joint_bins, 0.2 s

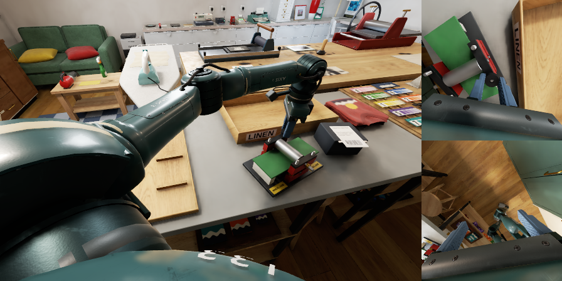R joints 128 83 -103 122 -72 109 -80, 318 -362 1094, -1 0 -100, -85 -53 1, 110. L joints 85 18 -81 49 -98 93 151, 617 172 949, -1 1 -100, 86 51 -1, 29. Torso joints 395. Base. Head 41 42. Camera 92 55 1330, 56 49 -67, 66 -75 0

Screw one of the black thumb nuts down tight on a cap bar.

128 128 128 128 128 128 128 255 128 127 127 126 129 128 106 45 128 128 128 128 128 128
